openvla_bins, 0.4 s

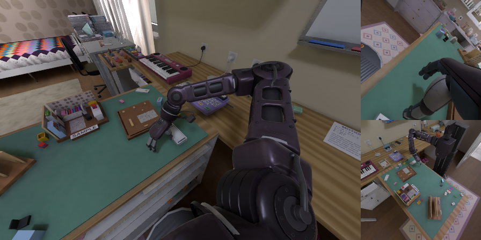R -72 93 479, 1 69 72, -77 47 -44, 68, tips 13 -1 104, 20 80 105, 5 80 105, -9 34 55, -18 33 50. Base. Head -38 46. Camera 460, 0 -69 -72

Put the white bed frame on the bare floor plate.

150 96 147 128 130 132 216 128 128 128 128 128 128 128 128 128 128 128 128 128 128 128 128 128 128 128 128
